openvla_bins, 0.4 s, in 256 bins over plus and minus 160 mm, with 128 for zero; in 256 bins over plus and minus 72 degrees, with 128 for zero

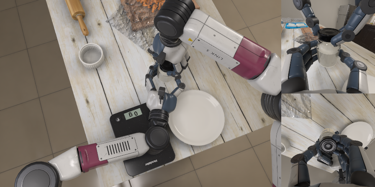R 83 -93 735, 4 32 95, 86 47 -20, 43, tips 0 -30 144, 23 20 146, 0 30 146, -23 19 146. L 84 -69 787, 18 -88 45, 98 17 -6, 52, tips 0 35 144, 23 -35 146, 0 -34 146, -23 -33 146. Camera 830, -1 -32 -95

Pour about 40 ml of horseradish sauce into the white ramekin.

128 129 127 126 104 52 57 128 128 128 128 128 128 128 128 128 128 128 128 128 128 128 128 128 128 75 128 128 128 128 128 128 128 128 128 128 128 128
